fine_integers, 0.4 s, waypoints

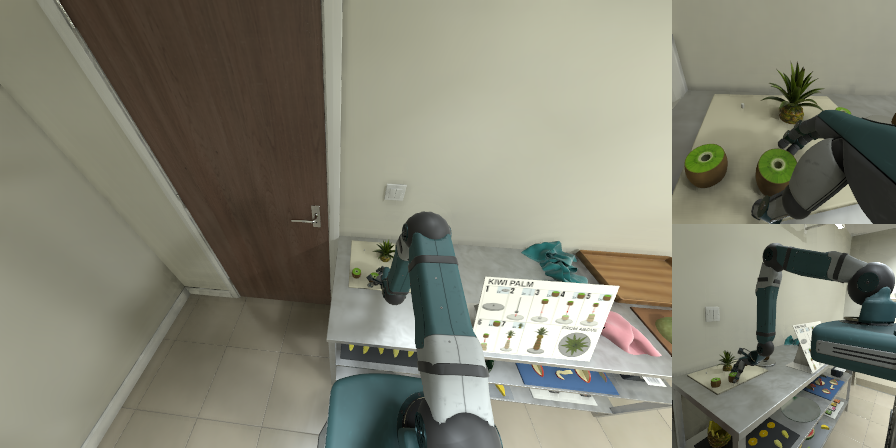R 589 65 32, 28 45 -85, 85 -53 1, 69, tips 15 5 125, 24 88 125, 7 89 126. Base. Camera 21 182 919, 71 8 -70, 11 -99 0
58878,6533,3203,-24347,-13573,-7063,6856,1545,484,12454,2417,8827,12541,675,8853,12554,0,0,0

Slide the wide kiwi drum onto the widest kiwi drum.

58826,6542,3170,-24345,-13568,-7055,5369,1556,1218,12455,2415,7950,12542,671,7987,12557,16,0,0
